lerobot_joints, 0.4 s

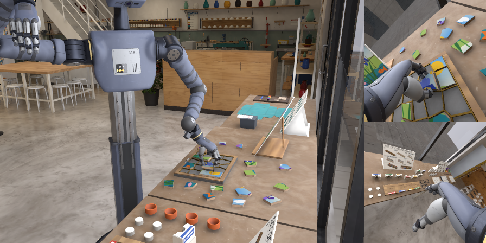R joints 109 69 -67 108 -94 98 -142, 479 -340 639, 0 0 -100, 100 0 0, 96, tips 15 -12 123, 21 106 124, 4 106 125, -13 107 122, -28 104 102. L joints -29 38 -22 116 -20 -76 100, 274 341 50, 0 0 -100, -58 -82 0, 39, tips 15 -20 124, 24 -76 126, 6 -72 125, -10 -42 57, -22 -41 52. Torso joints 913. Camera 1532 -256 696, -90 33 -29, 35 94 -1
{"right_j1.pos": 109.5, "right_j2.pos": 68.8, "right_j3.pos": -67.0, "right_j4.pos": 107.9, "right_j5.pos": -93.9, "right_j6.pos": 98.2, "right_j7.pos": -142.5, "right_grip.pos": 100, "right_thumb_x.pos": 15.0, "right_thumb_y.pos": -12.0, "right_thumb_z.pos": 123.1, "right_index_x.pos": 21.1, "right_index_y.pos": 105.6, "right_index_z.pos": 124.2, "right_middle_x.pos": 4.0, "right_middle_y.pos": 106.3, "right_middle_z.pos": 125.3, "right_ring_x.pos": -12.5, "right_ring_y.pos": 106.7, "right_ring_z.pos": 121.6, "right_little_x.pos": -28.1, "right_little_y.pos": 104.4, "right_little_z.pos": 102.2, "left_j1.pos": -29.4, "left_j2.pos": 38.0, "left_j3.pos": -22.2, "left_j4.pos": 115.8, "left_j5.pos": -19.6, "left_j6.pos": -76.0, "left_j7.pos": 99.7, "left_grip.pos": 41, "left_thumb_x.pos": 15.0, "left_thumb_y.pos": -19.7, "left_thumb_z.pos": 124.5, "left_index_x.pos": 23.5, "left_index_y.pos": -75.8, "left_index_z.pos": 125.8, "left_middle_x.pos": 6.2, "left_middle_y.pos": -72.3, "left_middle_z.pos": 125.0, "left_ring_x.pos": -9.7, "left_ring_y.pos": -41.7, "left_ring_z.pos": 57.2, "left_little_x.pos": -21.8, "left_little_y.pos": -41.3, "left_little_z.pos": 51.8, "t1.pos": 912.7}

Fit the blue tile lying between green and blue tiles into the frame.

{"right_j1.pos": 109.5, "right_j2.pos": 68.9, "right_j3.pos": -67.0, "right_j4.pos": 107.9, "right_j5.pos": -93.9, "right_j6.pos": 98.2, "right_j7.pos": -142.5, "right_grip.pos": 100, "right_thumb_x.pos": 14.9, "right_thumb_y.pos": -12.0, "right_thumb_z.pos": 123.1, "right_index_x.pos": 21.1, "right_index_y.pos": 105.6, "right_index_z.pos": 124.3, "right_middle_x.pos": 3.9, "right_middle_y.pos": 106.3, "right_middle_z.pos": 125.3, "right_ring_x.pos": -12.6, "right_ring_y.pos": 106.7, "right_ring_z.pos": 121.6, "right_little_x.pos": -28.2, "right_little_y.pos": 104.3, "right_little_z.pos": 102.2, "left_j1.pos": -28.7, "left_j2.pos": 36.9, "left_j3.pos": -22.5, "left_j4.pos": 112.8, "left_j5.pos": -20.2, "left_j6.pos": -74.1, "left_j7.pos": 100.3, "left_grip.pos": 25, "left_thumb_x.pos": 15.9, "left_thumb_y.pos": -27.3, "left_thumb_z.pos": 123.3, "left_index_x.pos": 23.0, "left_index_y.pos": -70.5, "left_index_z.pos": 125.1, "left_middle_x.pos": 6.2, "left_middle_y.pos": -70.1, "left_middle_z.pos": 124.5, "left_ring_x.pos": -9.8, "left_ring_y.pos": -41.9, "left_ring_z.pos": 57.1, "left_little_x.pos": -21.5, "left_little_y.pos": -41.3, "left_little_z.pos": 51.7, "t1.pos": 912.7}
